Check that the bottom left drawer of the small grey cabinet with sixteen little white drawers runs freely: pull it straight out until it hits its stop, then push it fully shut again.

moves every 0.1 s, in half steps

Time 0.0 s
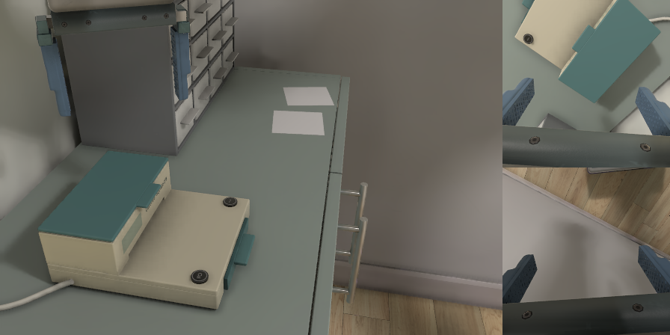C532 R724567487500600500407500464110e755544408 L469557368500600500407500464110e545464336

R502498499 L504496498500500500464
L507500505501496502500
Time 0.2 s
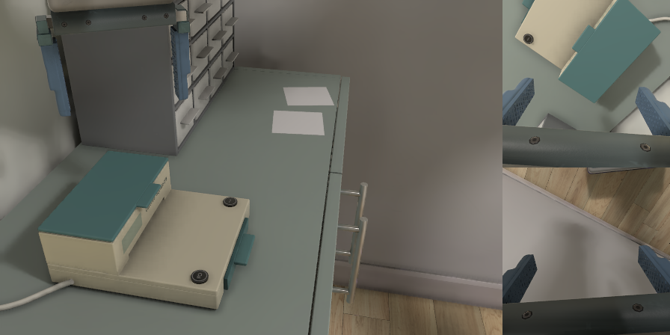C532 R723567487500600500407500464110e755544408 L469557368500600500407500464110e546464336

L511508517500492504500
L516516530502484508500
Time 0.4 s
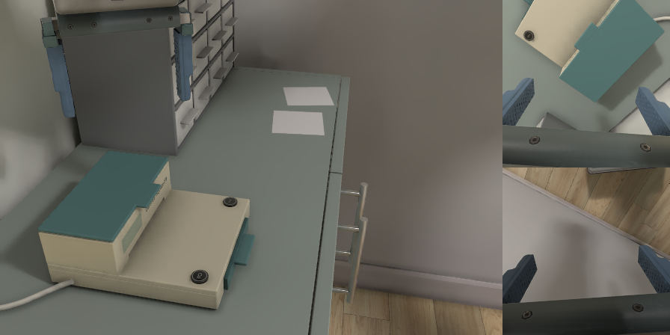C532 R723567487500600500407500464110e754544408 L470558370499600500408499461100e546464336

L521524543504480511500
L526530552506474515500
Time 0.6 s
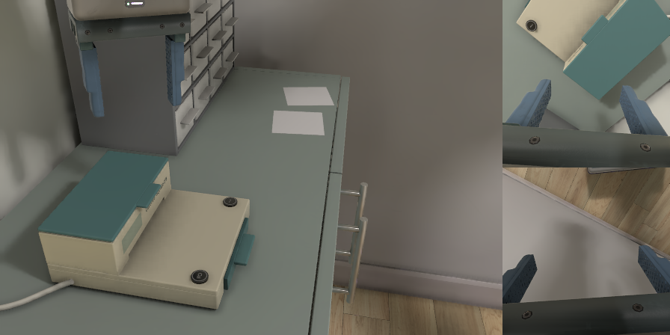C532 R723567487500600500407500464110e754544408 L472561374495600501411496455074e546464336

L531536560507470517500
L535540563509466520500
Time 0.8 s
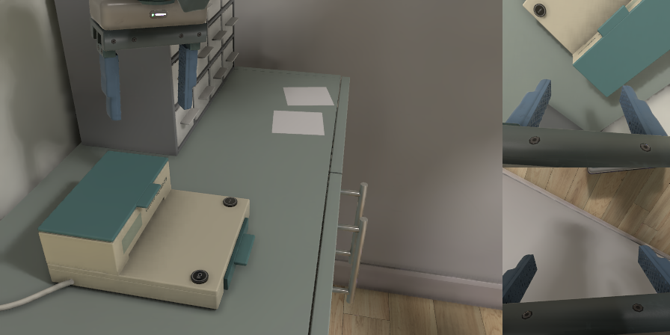C532 R723567487500600500407500464110e754544408 L474565380490599502416492447074e547466335

L539542567511464524500
L544544567514464525500
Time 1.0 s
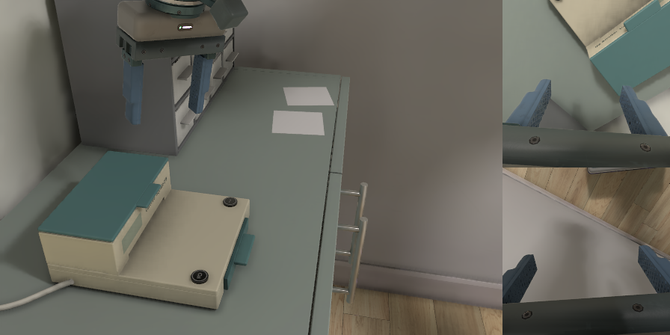C532 R723567487500600500407500464110e754544408 L478569386482598503423488437074e548468334

L548542570516466525500
L548540570519466526500
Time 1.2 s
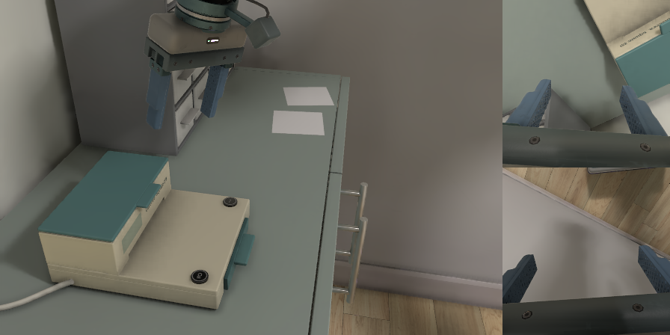C532 R723567487500600500407500464110e754544408 L482573392474596506431486429074e550473332

L548538570522468527500
L546536566524468528500
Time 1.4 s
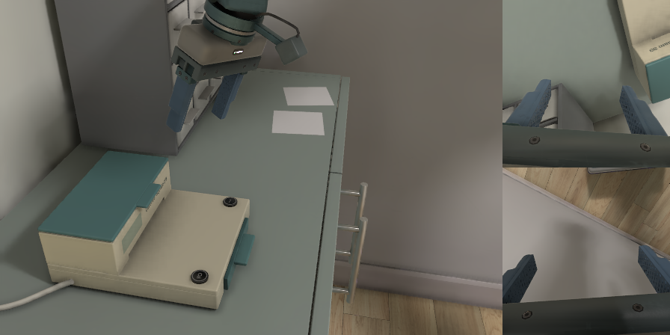C532 R723567487500600500407500464110e754544408 L486577398465593509440485422074e553479331

L541534566524470528500
L536530565524472530500
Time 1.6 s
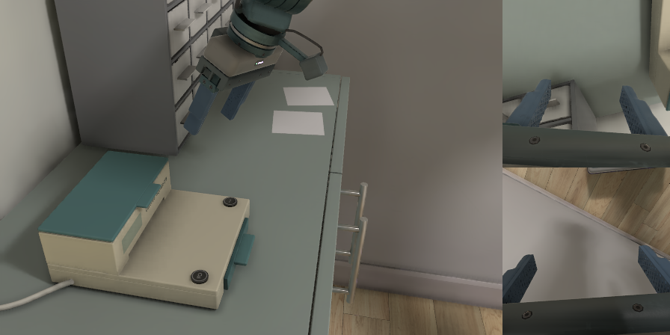C532 R723567487500600500407500464110e754544408 L489580404457589512449486415074e557486331

L529526564524472530500
L523524563525472532500
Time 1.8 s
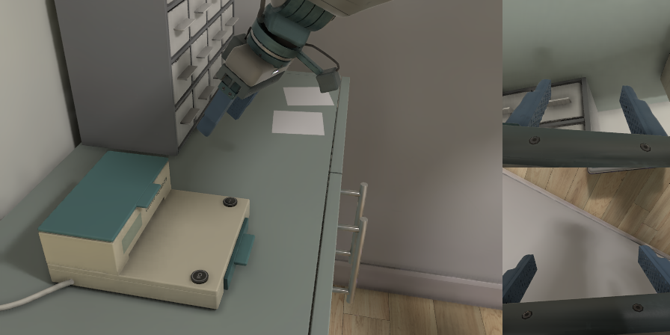C532 R723567487500600500407500464110e754544408 L491583410447584514457488410074e562495332

L517522559525472532500
L512520551524474530500
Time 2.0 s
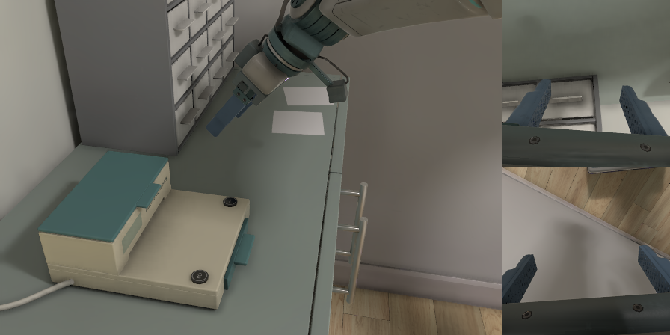C532 R723567487500600500407500464110e754544408 L493585415438577515466491406074e568505334

L508516544522476527500
L506512536520480523500
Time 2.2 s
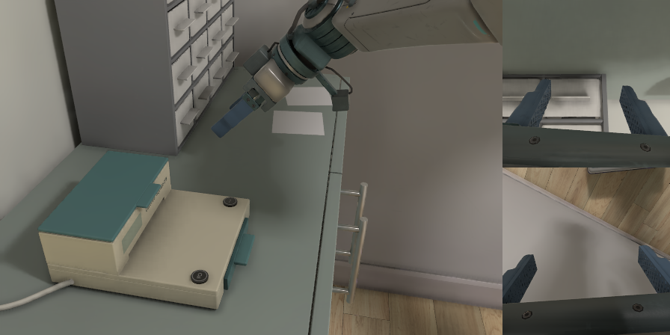C532 R723567487500600500407500464110e754544408 L493587419431571515474495404074e573512337

L504510528516484521500
L502506517510488515500
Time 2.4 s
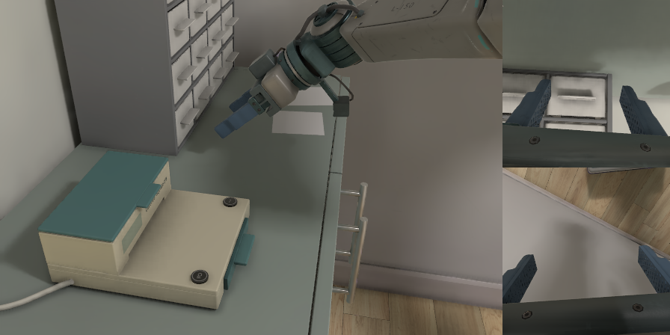C532 R723567487500600500407500464110e754544408 L493588421427566515479499402074e577517340

L503502510507494508500
hold
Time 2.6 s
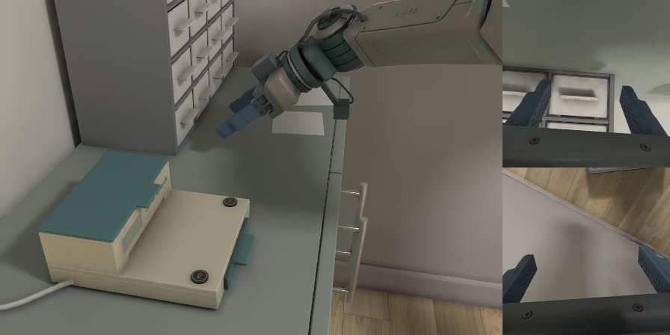C532 R723567487500600500407500464110e754544408 L493588422425565515480500402074e578519342

hold
hold
hold
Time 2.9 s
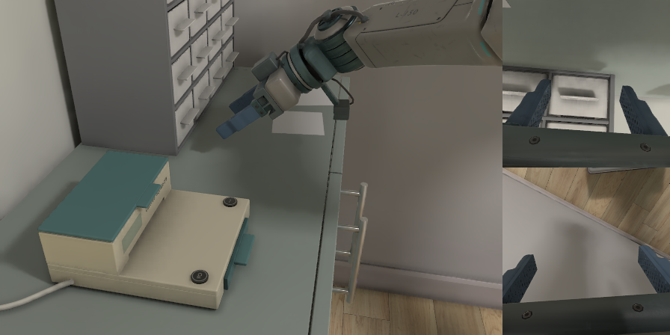C532 R723567487500600500407500464110e754544408 L493588422425564515480500402074e578519342

hold
L504494498
L503492496
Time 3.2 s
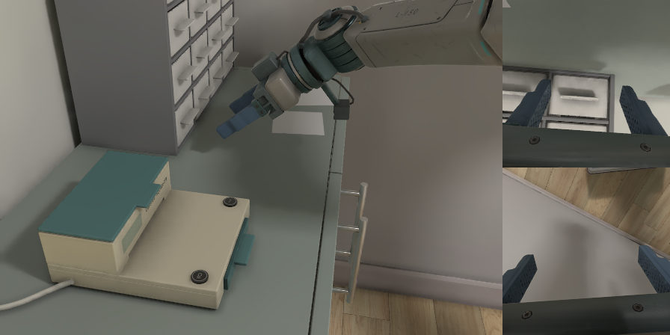C532 R723567487500600500407500464110e754544408 L494588422425564515480500402074e578519342

hold
hold
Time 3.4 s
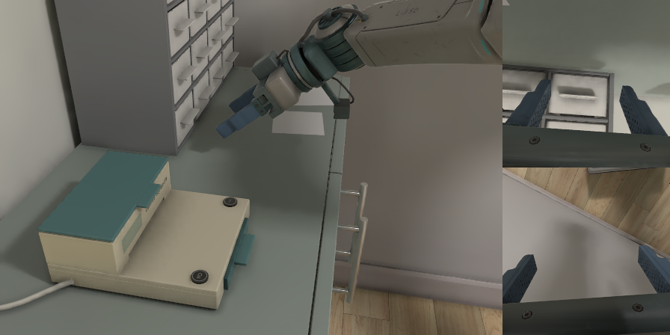C532 R723567487500600500407500464110e754544408 L493588422425564515480500402074e578518342

hold
hold
L489500506
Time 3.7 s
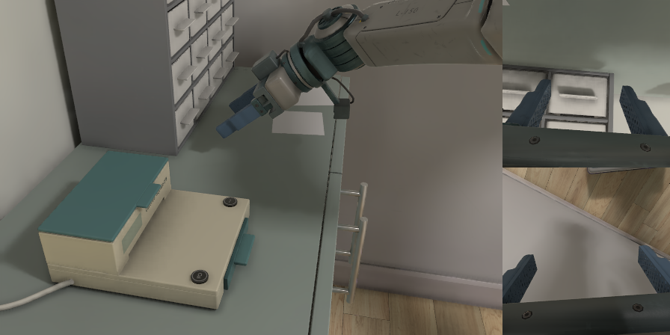C532 R723567487500600500407500464110e754544408 L493588422425564515480500402074e578518342

L476502511
L461504517
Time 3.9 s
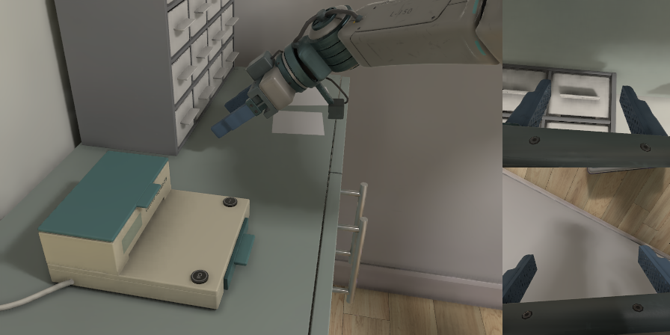C532 R723567487500600500407500464110e754544408 L491588423425564515480500402074e578519344

L453506519
L452504517
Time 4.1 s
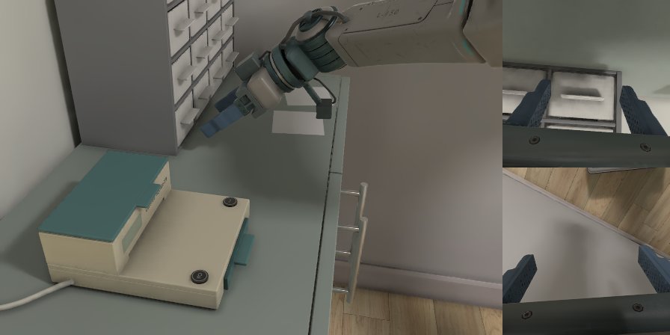C532 R723567487500600500407500464110e754544408 L486589425425564515480500402074e577520347

L457502513
L464498509
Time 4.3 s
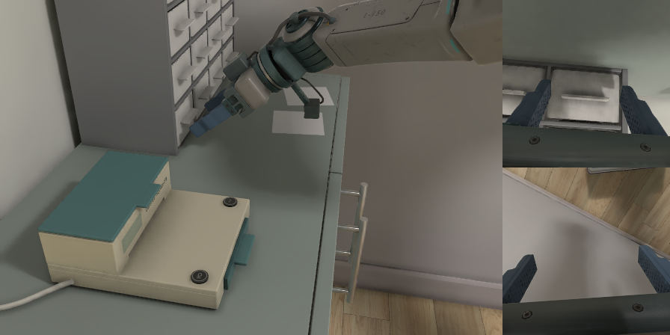C532 R723567487500600500407500464110e754544408 L482590426425565515480500402074e576520351

L473496506
L484494504
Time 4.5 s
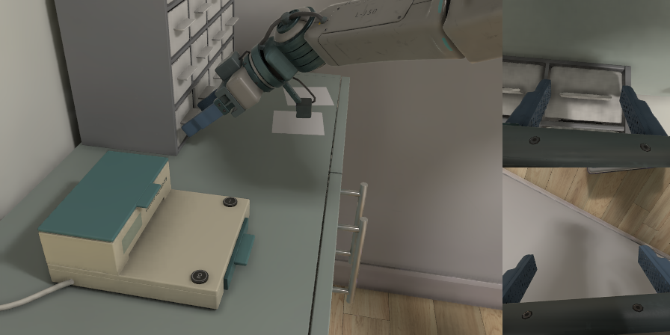C532 R723567487500600500407500464110e754544408 L480590427425564515480500402074e575520353

hold
L499496498
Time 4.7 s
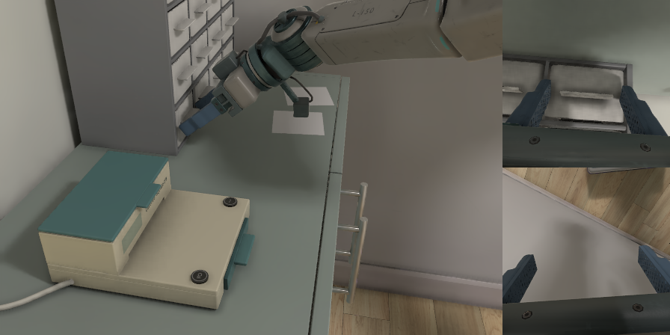C532 R723567487500600500407500464110e754544408 L479590427425564515480500402074e574520354

L502496499500500500460
L504496498500500500460
L504496498500500500460
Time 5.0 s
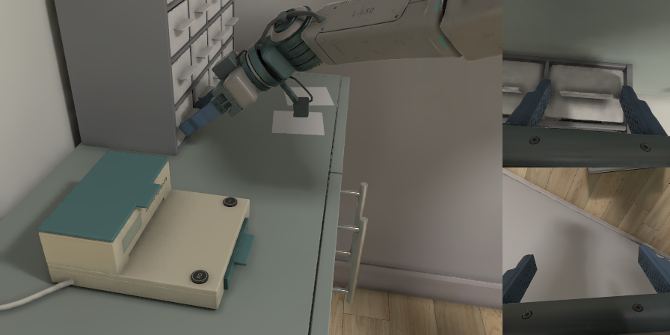C532 R723567487500600500407500464110e754544408 L479590427425565515480500402074e574520354

hold
L502496499501500502460
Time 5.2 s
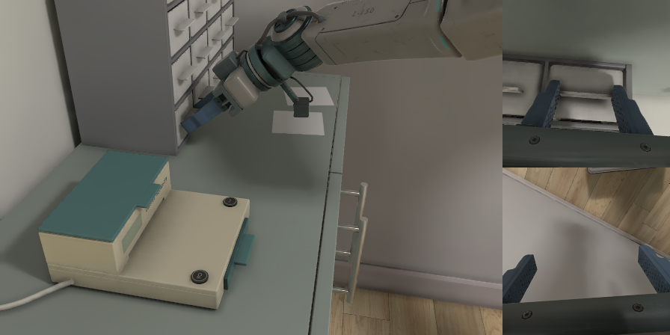C532 R723567487500600500407500464110e754544408 L479590427425565515480500402056e574520354

L502496499501500502490
L504496498501500502490
L512496498501500502490
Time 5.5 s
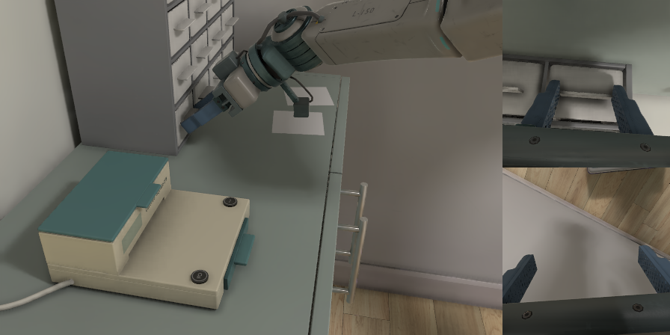C532 R723567487500600500407500464110e754544408 L479590427425565515480500402056e574520354

L527496494
L547496490
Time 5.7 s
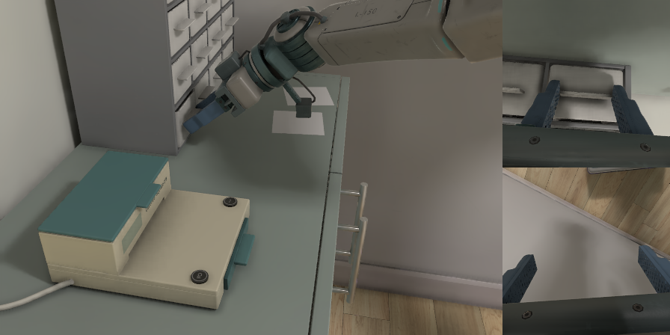C532 R723567487500600500407500464110e754544408 L481590426425564515480500402056e575520353

L566496487
L578496484
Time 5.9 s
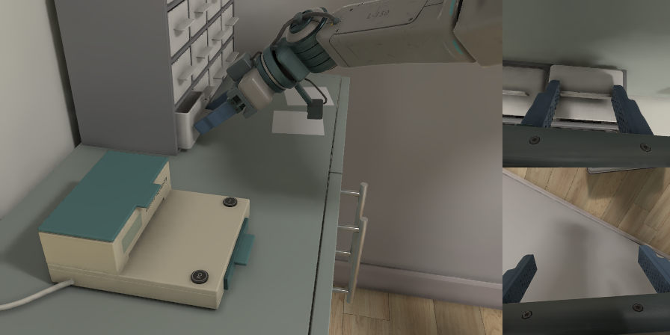C532 R723567487500600500407500464110e754544408 L486590425425564515480500402056e577520349

L584496483500500500500
L586496482
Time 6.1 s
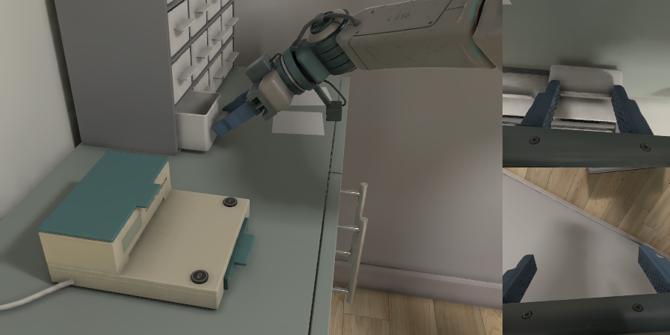C532 R723567487500600500407500464110e754544408 L493590424425564515480500402056e579521345

L584496483
L572496485
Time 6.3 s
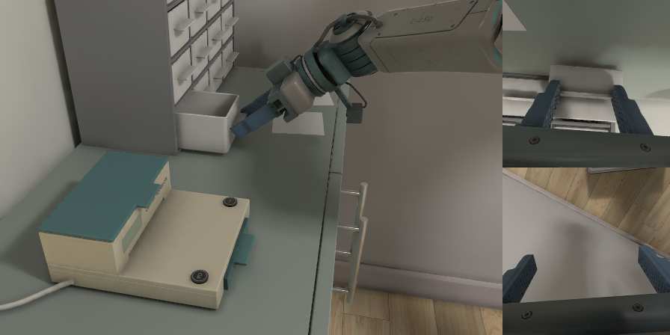C532 R723567487500600500407500464110e754544408 L500590422425564515480500402056e582521340

L559496488
L544496492
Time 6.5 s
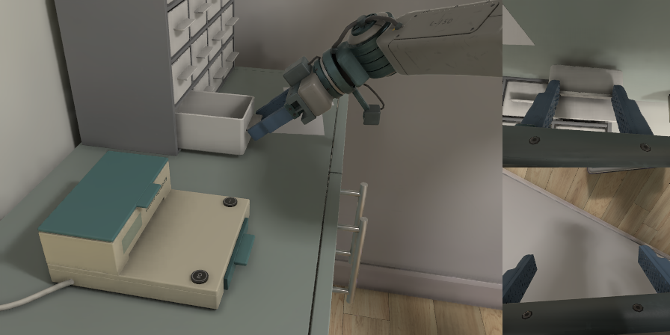C532 R723567487500600500407500464110e754544408 L506590421425564515480500402056e585521338

L533496493
L525498495
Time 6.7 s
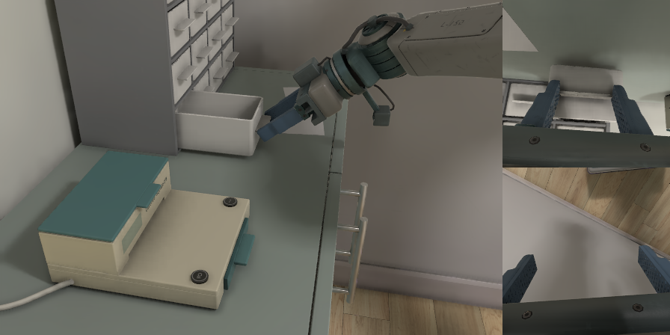C532 R723567487500600500407500464110e754544408 L509590421425564515480500402056e586521336

L519498497
hold
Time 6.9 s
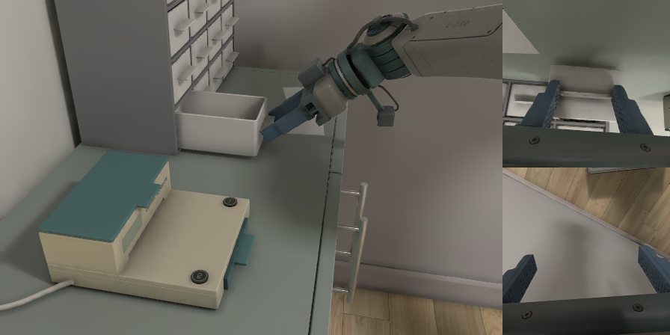C532 R723567487500600500407500464110e754544408 L510590421425564515480500402056e586521336

hold
hold
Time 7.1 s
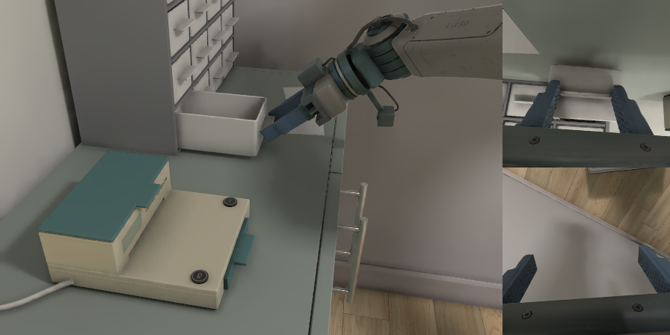C532 R723567487500600500407500464110e754544408 L510590421425564515480500402056e587521336

hold
L498498501
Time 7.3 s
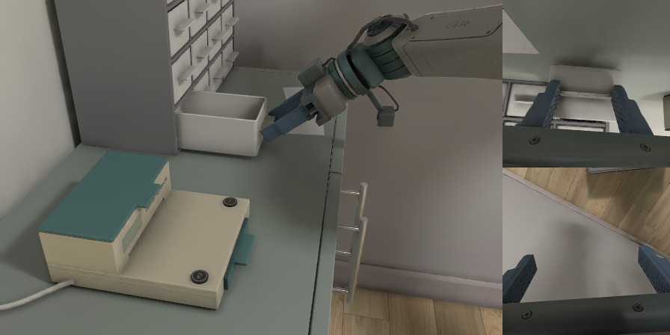C532 R723567487500600500407500464110e754544408 L510590421425564515480500402056e587521336

L483498502
L456498508
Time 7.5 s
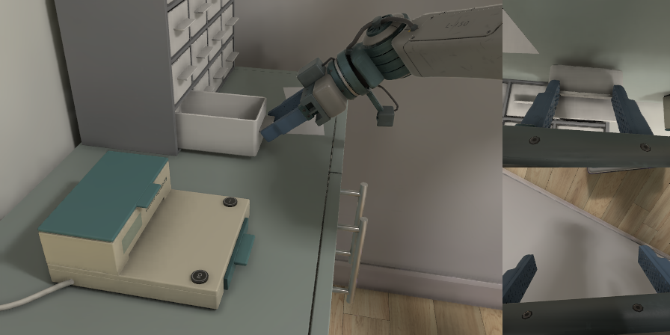C532 R724567487500600500407500464110e754544408 L509590421425564515480500402056e586522336

L434498513
L422498516
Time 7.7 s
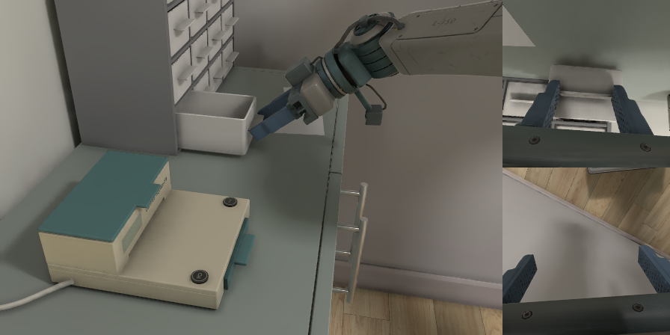C532 R724567487500600500407500464110e754544408 L504590422425564515480500402056e584521339

R500498500 L417498516
L417498516
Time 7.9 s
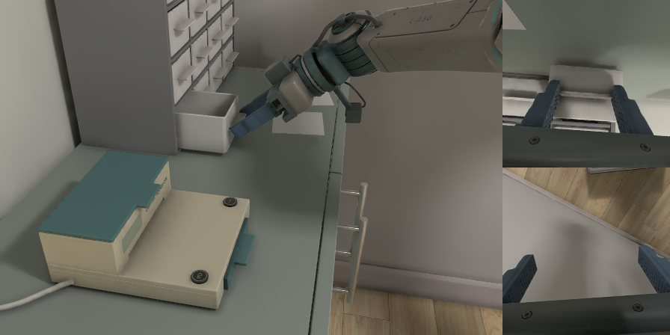C532 R723567487500600500407500464110e754544408 L496590423425564515480500402056e581521343

L422498516
L434496513
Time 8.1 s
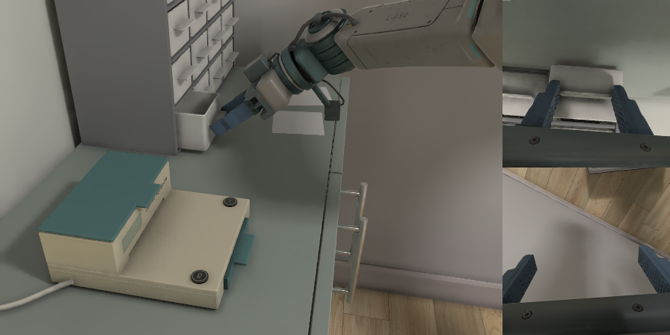C532 R724567487500600500407500464110e754544408 L489590425425564515480500402056e578520348

L447496511
L459496509
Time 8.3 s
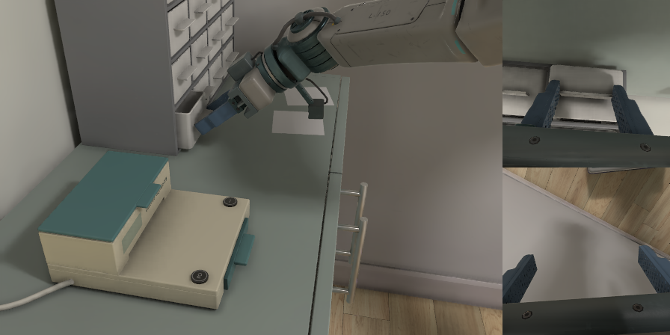C532 R724567487500600500407500464110e754544408 L483590426425564515480500402056e576520351

L469496506
L480496504
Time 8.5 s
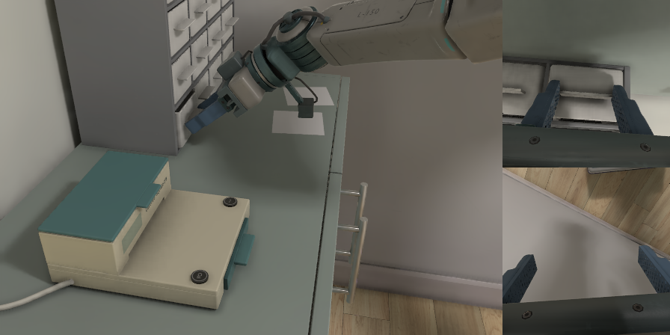C532 R724567487500600500407500464110e754544408 L480590427425564515480500402056e575520353

L488496502
hold
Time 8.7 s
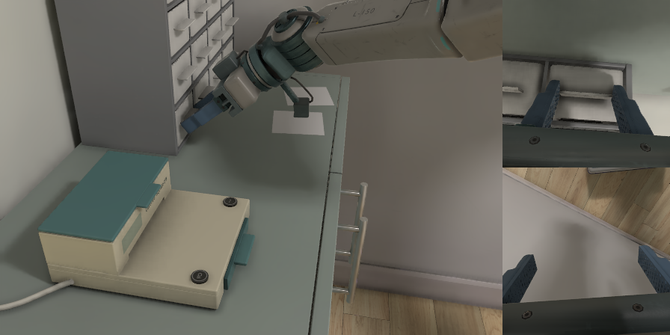C532 R724567487500600500407500464110e754544408 L479590427425564515480500402056e574520354

hold
hold
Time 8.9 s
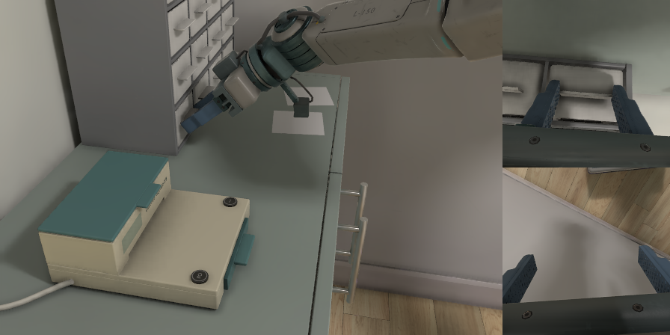C532 R724567487500600500407500464110e754544408 L479590427425564515480500402056e574520355

L496496500500500500519
hold
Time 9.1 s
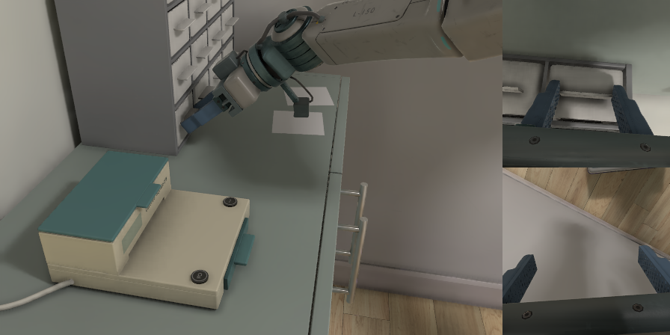C532 R724567487500600500407500464110e754544408 L479590427425564515480500402056e574520355

hold
hold
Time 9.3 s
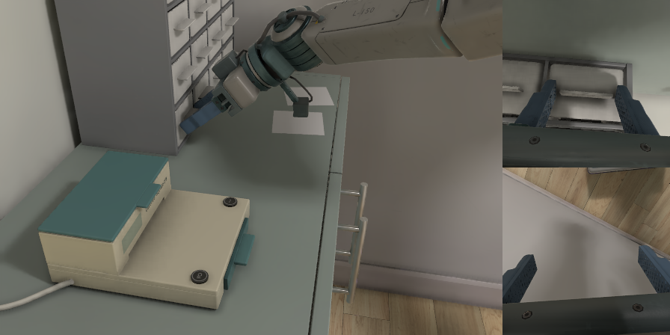C532 R724567487500600500407500464110e754544408 L479590427425564515480500402074e574520355

L500498500
hold
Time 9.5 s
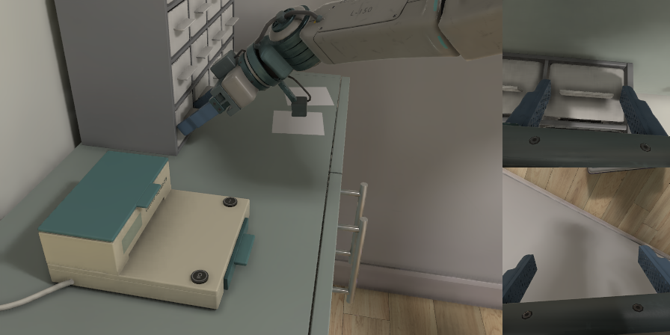C532 R723567487500600500407500464110e754544408 L478590427425564515481500402075e574520355

L504498498
L518496495
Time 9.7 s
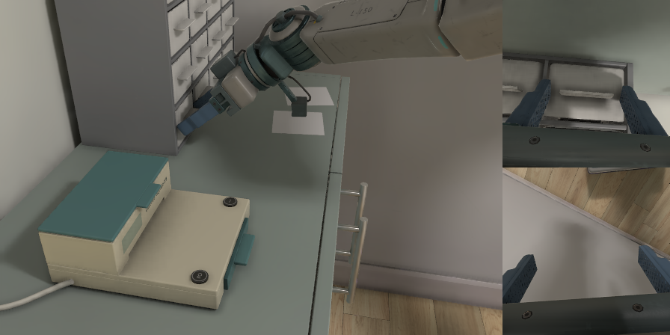C532 R724567487500600500407500464110e754544408 L478590427425564515481500402075e574520355

L536494491
L564484488
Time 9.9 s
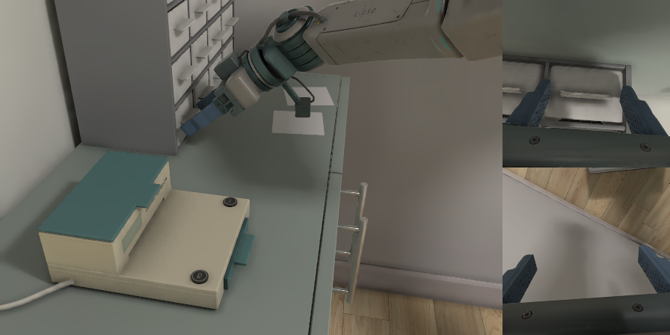C532 R723567487500600500407500464110e754544408 L481590426425565515480500402075e575520353

L583472484
L590458480
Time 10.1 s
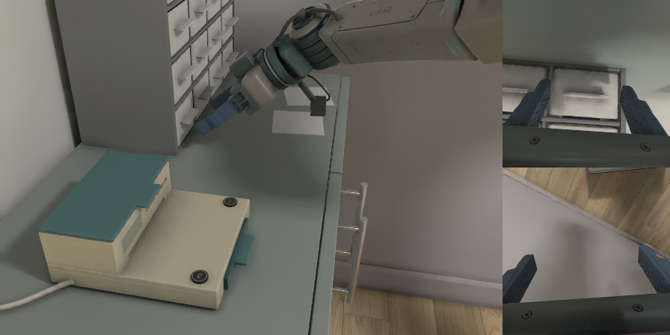C532 R723567487500600500407500464110e754544408 L487588425425565515480500402075e576519347

L586450482
L570450486
